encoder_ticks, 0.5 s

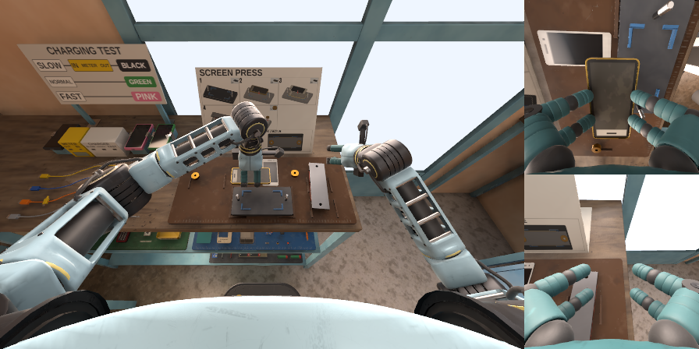R joints 5 36 -14 125 -164 78 -60, 522 -263 123, 69 -4 -72, -2 -100 4, 49, tips 19 -32 116, 19 32 117, -19 32 117, -19 -33 116. L joints 57 16 -66 89 -123 102 -116, 465 34 79, 0 2 -100, -100 -2 0, 43, tips 19 30 115, 19 -29 115, -19 -29 115, -19 30 115. Torso joints 756. Base. Head 0 56. Camera 125 -1 594, 56 0 -83, 0 -100 0
2108,2463,1894,3475,182,2939,1369,49,19,-32,116,19,32,117,-19,32,117,-19,-33,116,2700,2231,1293,3059,650,3210,728,43,19,30,115,19,-29,115,-19,-29,115,-19,30,115,756,0,0,2048,2048,2685

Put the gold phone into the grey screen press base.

2107,2462,1892,3472,179,2935,1370,49,19,-33,116,19,33,117,-19,33,117,-19,-33,117,2653,2226,1222,3152,626,3172,835,28,19,25,113,19,-21,112,-19,-21,112,-19,21,112,757,0,0,2048,2049,2685
